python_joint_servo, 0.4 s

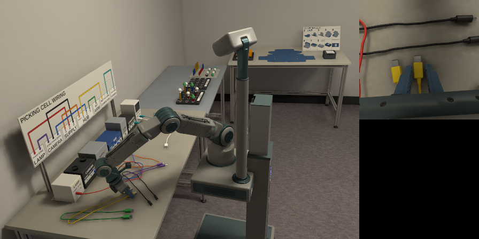R joints -60 54 -22 74 14 82 166, 418 389 15, -28 -35 -89, -78 62 0, 24. Torso joints 484. Base. Camera -282 1405 980, 34 -83 -44, -94 -34 -8
arm.servo_j([-1.055, 0.940, -0.381, 1.287, 0.241, 1.436, 2.902])
arm.gripper.move(0.024)
torso.move(0.484)
base.move(0.000, 0.000, 0.000)

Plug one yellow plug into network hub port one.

arm.servo_j([-1.057, 0.927, -0.383, 1.290, 0.235, 1.445, 2.900])
arm.gripper.move(0.000)
